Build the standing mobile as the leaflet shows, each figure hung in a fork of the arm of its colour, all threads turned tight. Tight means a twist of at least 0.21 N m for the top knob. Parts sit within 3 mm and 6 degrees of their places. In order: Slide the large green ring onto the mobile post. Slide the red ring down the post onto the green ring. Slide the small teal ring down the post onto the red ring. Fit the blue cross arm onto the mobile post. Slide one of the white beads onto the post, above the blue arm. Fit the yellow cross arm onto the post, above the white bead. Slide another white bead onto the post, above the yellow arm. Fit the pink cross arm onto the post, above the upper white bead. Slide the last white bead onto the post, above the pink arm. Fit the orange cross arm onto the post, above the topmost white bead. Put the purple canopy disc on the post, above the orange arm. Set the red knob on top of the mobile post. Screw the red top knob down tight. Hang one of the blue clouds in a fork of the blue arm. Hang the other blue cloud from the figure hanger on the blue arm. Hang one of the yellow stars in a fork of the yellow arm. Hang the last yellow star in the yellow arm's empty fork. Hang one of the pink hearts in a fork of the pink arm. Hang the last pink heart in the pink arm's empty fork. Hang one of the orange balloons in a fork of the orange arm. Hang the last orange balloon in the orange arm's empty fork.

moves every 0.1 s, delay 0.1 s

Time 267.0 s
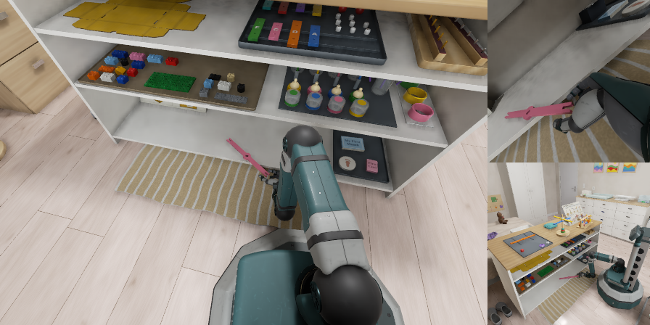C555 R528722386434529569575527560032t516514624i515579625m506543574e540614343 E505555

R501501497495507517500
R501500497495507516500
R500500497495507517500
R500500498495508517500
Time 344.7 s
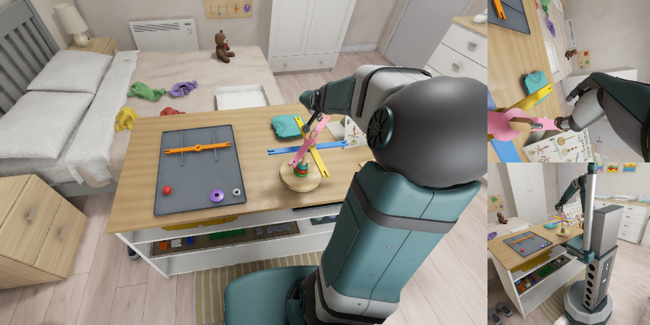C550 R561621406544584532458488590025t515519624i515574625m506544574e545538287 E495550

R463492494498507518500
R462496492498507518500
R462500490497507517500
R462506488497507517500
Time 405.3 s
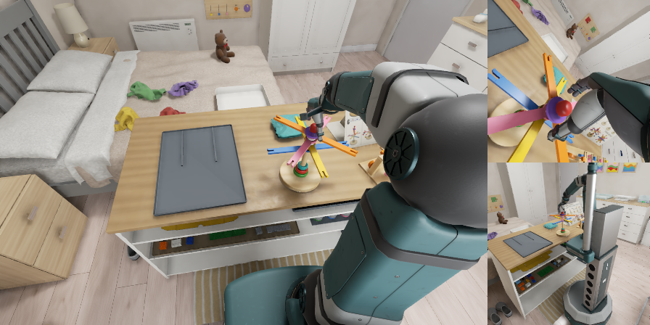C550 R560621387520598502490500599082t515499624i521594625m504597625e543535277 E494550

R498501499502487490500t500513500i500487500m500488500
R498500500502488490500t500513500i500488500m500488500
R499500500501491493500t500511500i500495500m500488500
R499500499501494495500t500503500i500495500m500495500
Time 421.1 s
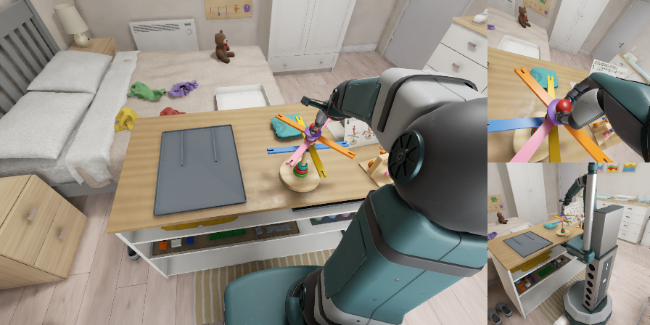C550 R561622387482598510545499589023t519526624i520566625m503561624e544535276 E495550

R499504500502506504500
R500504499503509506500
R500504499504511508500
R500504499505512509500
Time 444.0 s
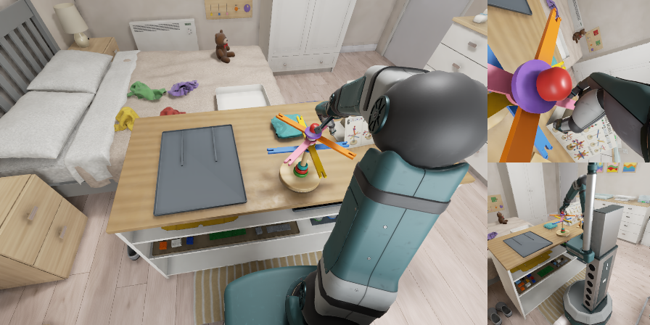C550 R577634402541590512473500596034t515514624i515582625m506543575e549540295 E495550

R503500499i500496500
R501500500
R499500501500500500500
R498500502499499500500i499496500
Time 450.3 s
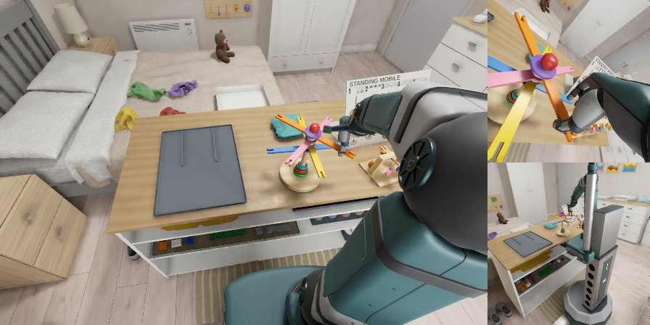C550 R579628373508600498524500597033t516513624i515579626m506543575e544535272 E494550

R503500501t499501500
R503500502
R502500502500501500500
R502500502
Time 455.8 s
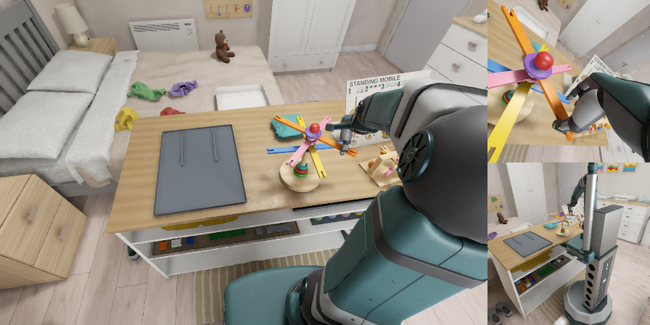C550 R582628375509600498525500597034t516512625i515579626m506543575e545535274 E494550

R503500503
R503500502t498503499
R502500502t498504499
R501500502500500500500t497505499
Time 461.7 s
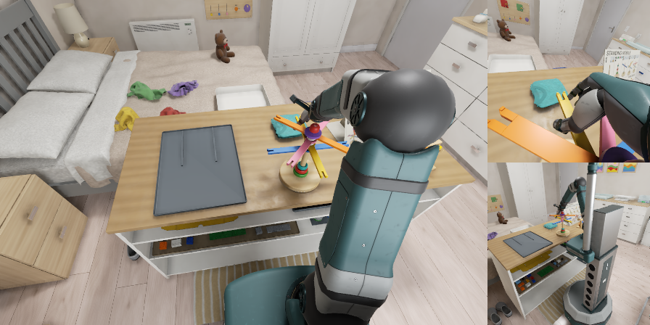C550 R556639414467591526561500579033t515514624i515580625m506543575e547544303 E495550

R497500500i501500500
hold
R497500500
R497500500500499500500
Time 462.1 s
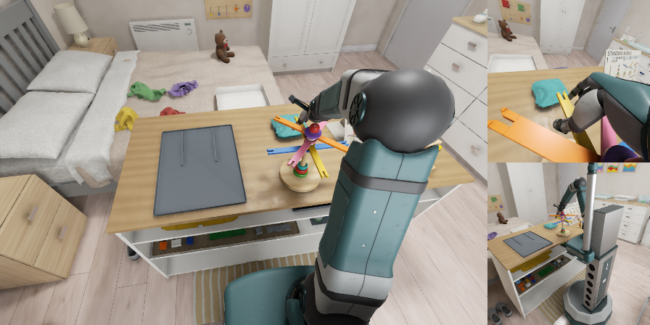C550 R555639414466591525561500579034t515514624i515581625m506543575e547544303 E494550

Ri501498500
hold
R501500500500500500500
R502500500
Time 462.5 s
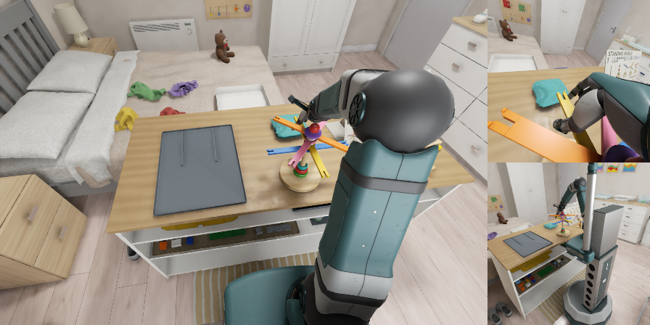C550 R554639414466591525561500580034t515514624i515581625m506543575e547544303 E494550

R504500501500501500500
R504500501i500498499
R504500500
R504499500i500499500
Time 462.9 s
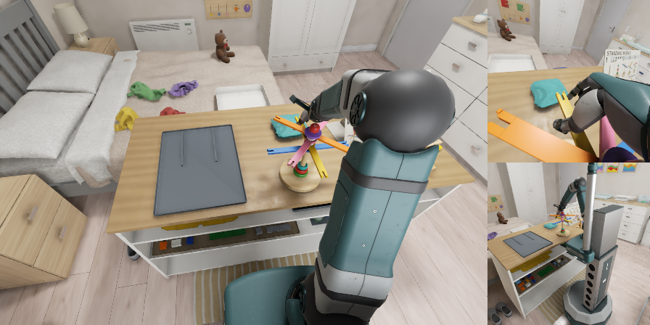C550 R556639414467591526561500579033t515514624i516579625m506543575e547544303 E494550

R503499500501501500500
Ri500501500
R500500500500500500500i499501500
hold
hold
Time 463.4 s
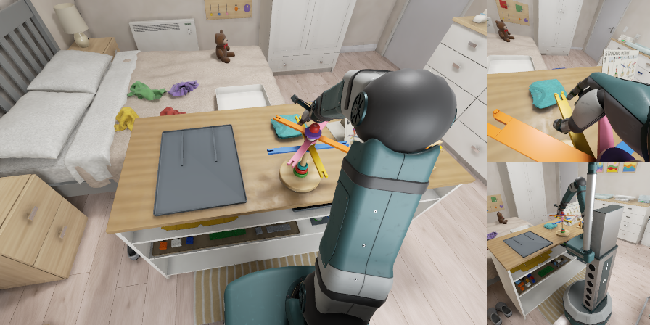C550 R557639414467591526562500579033t515514624i515579625m506543575e548544303 E494550

R500489500
R500479500500499499500
R502476499500496496500
R503481499499493493500
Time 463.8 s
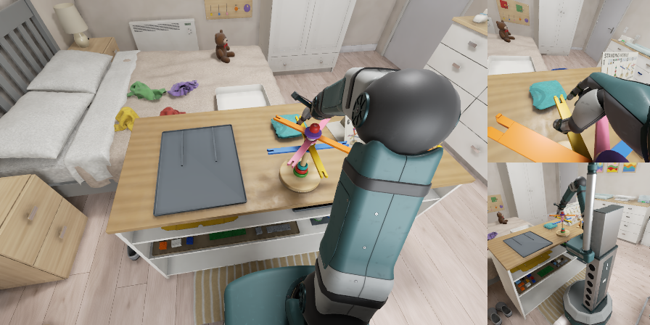C550 R557635414467591526561500579033t515514624i515580625m506543575e547543301 E494550

R504486500498490490500
R505488500498487488500
R506491499498486486500
R507494499497486486500
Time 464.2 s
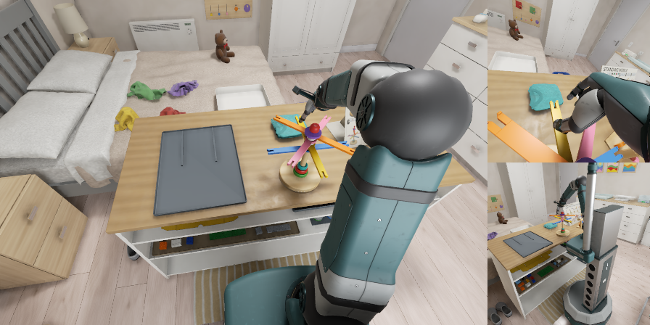C550 R559629414476595520550494586033t515514624i515580625m506543575e547542298 E494550

R507495499497486486500
R508496498497486486500
R510496498498486486500
R512496497498487486500
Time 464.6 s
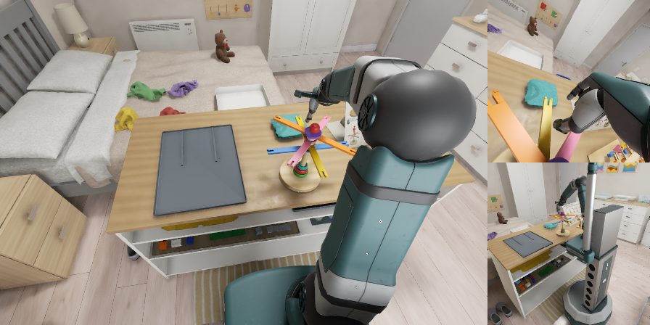C550 R562627413492599513530489595033t515514624i515580625m506543575e547541298 E494550

R514498497497487486500
R515499496497487486500
R514501496497487486500
R513501496497487486500
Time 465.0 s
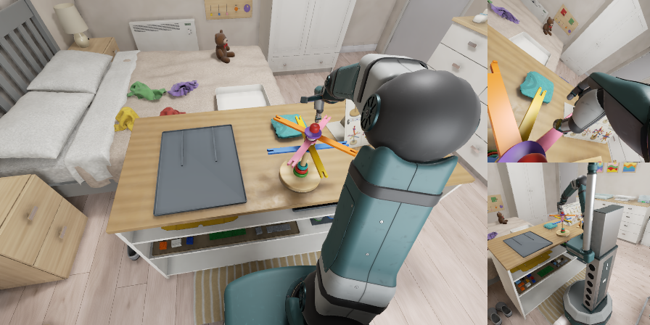C550 R568626411510599510509489599033t515514624i515580625m506543575e548541297 E495550

R512503497497486486500
R511504497497486486500
R509507497497486486500
R507509498497487488500
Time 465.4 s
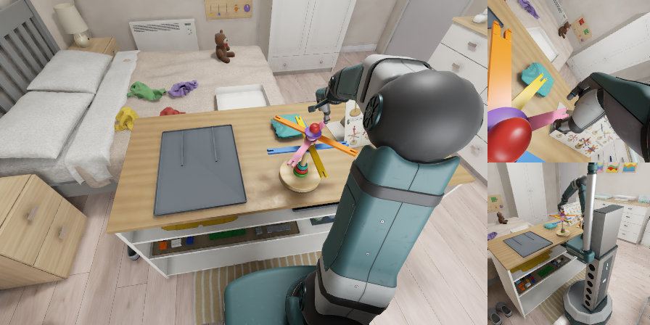C550 R574626410528596510488493599033t515514624i515580625m506543575e549541298 E495550

R505513498498490490500
R504515499499493493500
R503513498
R504509497
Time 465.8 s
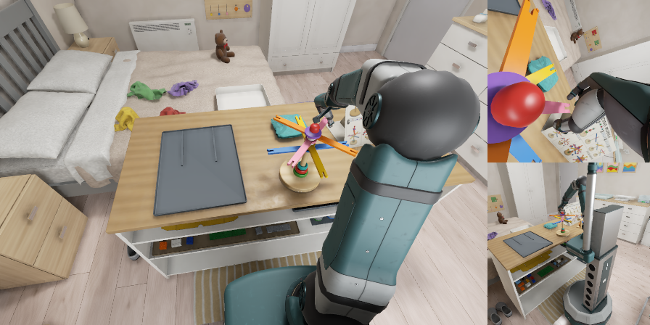C550 R576631409540591512473499596033t515514624i515580625m506543575e549542299 E494550

R504505497
R503502498500501500500
R502500498
R503500498
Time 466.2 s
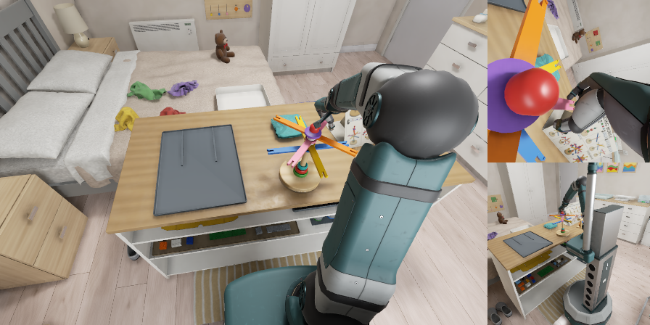C550 R578634408541591512473500596033t515514624i515580625m506543575e550542300 E494550

R503500498i501500500
R503500499
R503500498500501500500
R503500498
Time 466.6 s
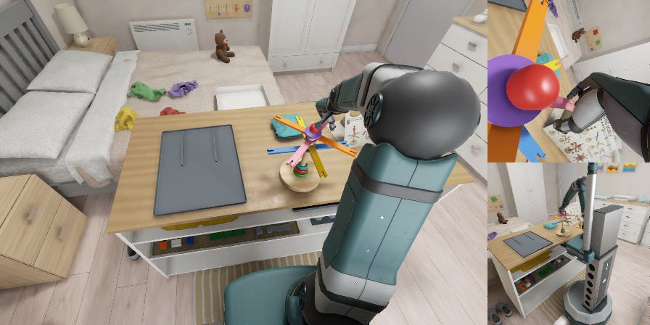C550 R579634408541590512473500596034t515514624i515581625m506543575e550542299 E494550

Ri500498500
hold
R500500501
R498500502i499498501
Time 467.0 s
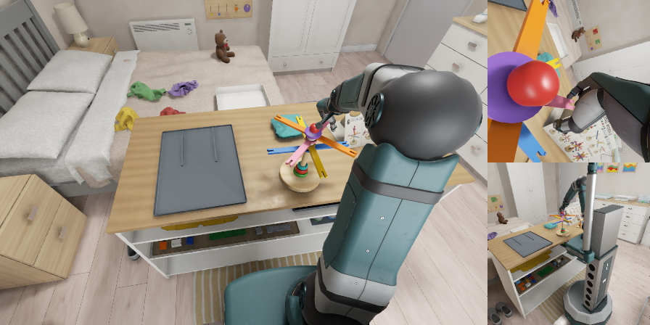C550 R579634407541591512474500596034t515514624i516581625m506543575e550542299 E495550

R497500502499499500500i499498501
R497500502
R497500503500499500500i500498500
R496500503
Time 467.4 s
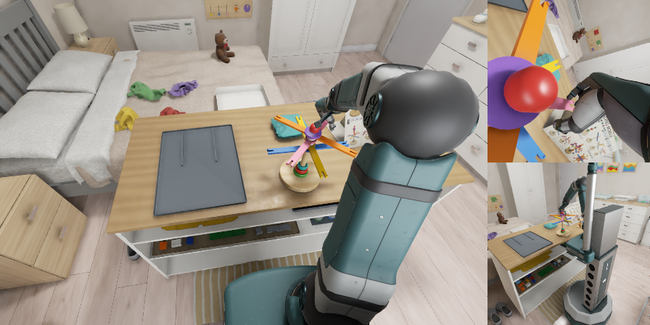C550 R578634408541591511473500596033t515514624i515579626m506543575e550542300 E495550

Ri500500499
hold
hold
Ri500501500
R500498500
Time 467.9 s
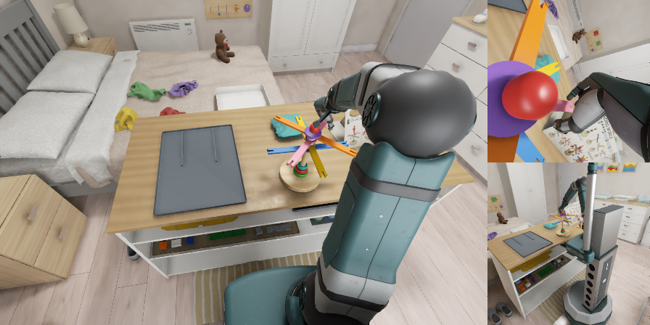C550 R577634409541591512472500596033t515514624i515579625m506543575e550542300 E494550

R500489500
R498477499
R490467496500501503500
R481461493500503506500
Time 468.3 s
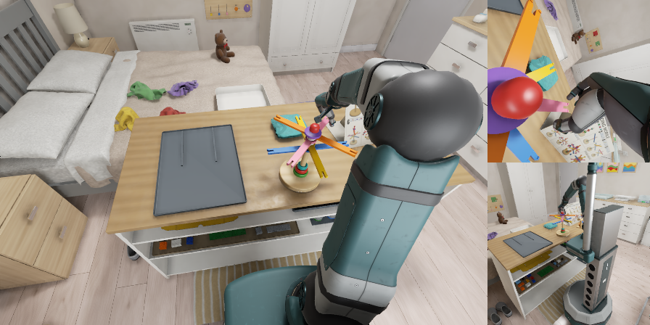C550 R577628409540591512472500596033t515513624i515579625m506543575e549542298 E495550

R471460489500505509500
R465462486499505510500
R459469482499505511500
R455475479499504511500
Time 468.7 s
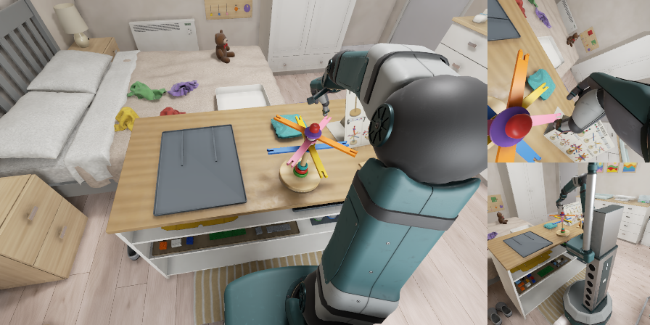C550 R564612404530595509478497598033t515513624i515579625m506543575e546538289 E494550

R452482476499503511500
R451487475498503511500
R451492474497502510500
R451494473497502510500
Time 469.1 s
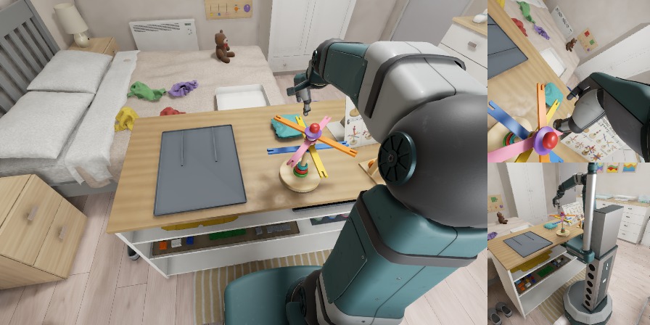C550 R545605394515599507484496599033t515513624i515579625m506543575e542535277 E495550

R451495473497501510500
R454496475497501509500
R463498481498500507500
R474499486498500505500
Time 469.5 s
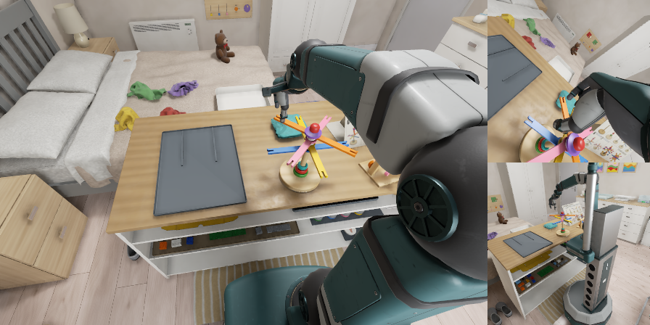C550 R527603383503600503486497599033t515513624i515579625m506543575e541534268 E494550

R486499493
R494500497
hold
R499500500
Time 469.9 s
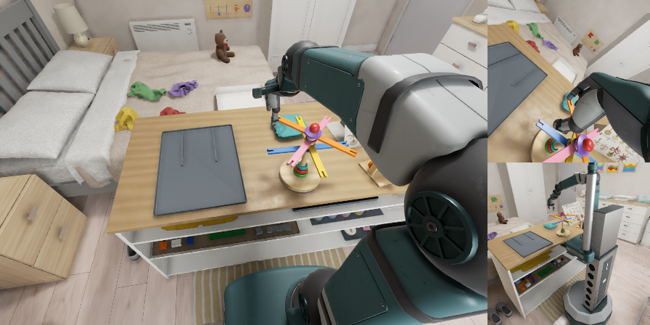C550 R522603380500600502486498599033t515513624i515579625m506543575e541534265 E495550

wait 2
B500500498
B499500494
B499500486
R500500500 B498500478
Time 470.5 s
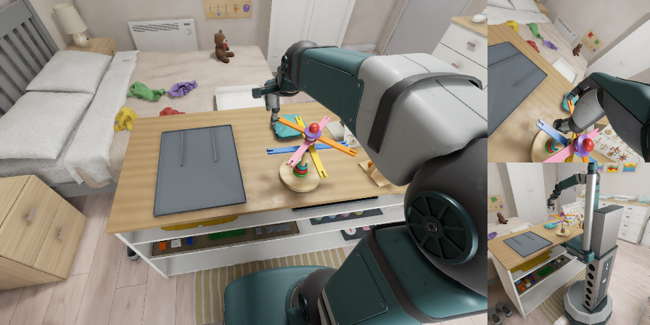C550 R521603380500600502486498599033t515513624i515579625m506543575e542534265 E495550

B498500471
B497500465
R501500500 B496500458
B495500451
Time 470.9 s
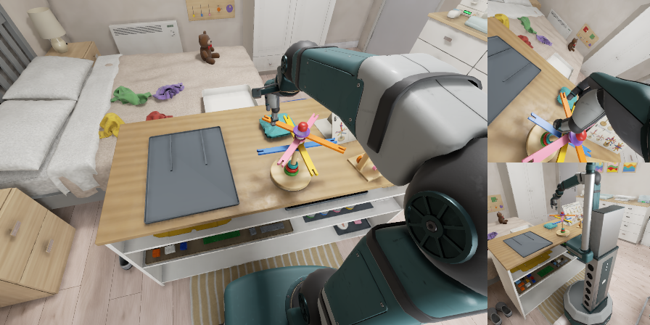C550 R521603380500600502486498599033t515513624i515579625m506543575e541534265 E495550

B495500445
B495500439
B494500434
R501500500 B493500429
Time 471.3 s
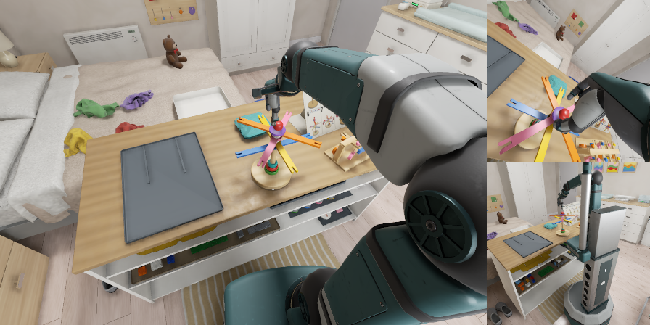C550 R521603380500600502486498599033t515513624i515579625m506543575e541534265 E495550

B493500424
B493501420
B493501418
B492501415
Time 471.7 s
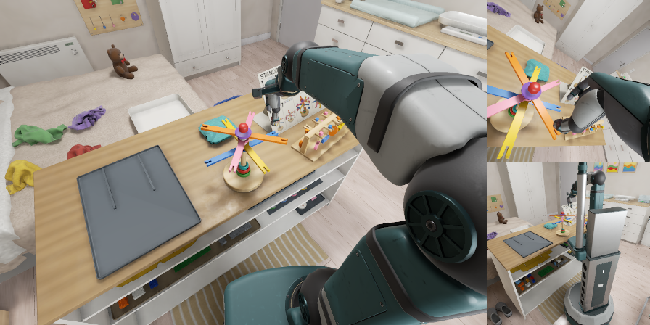C550 R522603380500600502486498599033t515514624i515579625m506543575e541534265 E495550

R501499500 B492501413
B492501411
B492501410
B492501411
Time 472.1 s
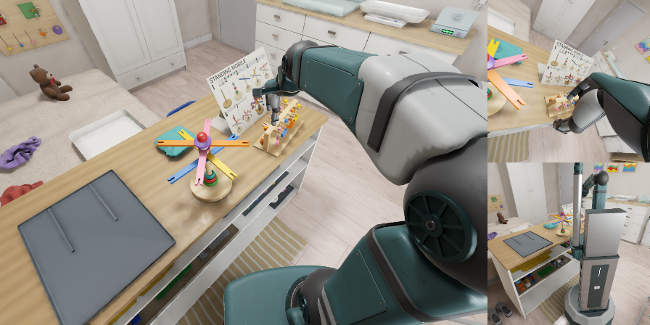C550 R522603381500600502486498599033t515513624i515579625m506543575e541534265 E495550

B492501412
B492501412
B492501413
B492501416
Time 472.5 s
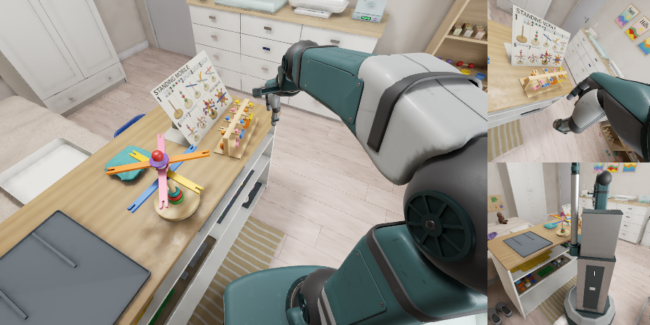C550 R522603381500600502486498599033t515514624i515579625m506543575e541534265 E495550

B493501419
B493501423
B494501426
B494501431
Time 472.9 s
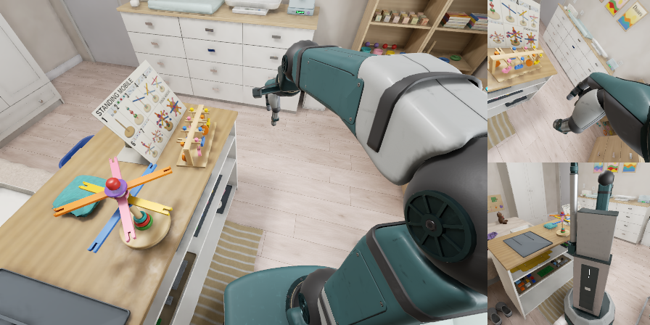C550 R522603381500600502486498599033t515513624i515579625m506543575e541534265 E495550

R500500499 B494501436
B494501441
B495500447
B496500453
